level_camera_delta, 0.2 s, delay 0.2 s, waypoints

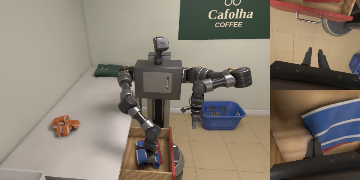R 59 1011 905, -1 97 26, -1 -26 97, 4. L 360 807 1001, 0 100 1, 18 0 98, 20. Base. Camera 1723, -2 46 89, 100 4 0

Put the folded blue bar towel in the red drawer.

R500512498496500500523 L500501500
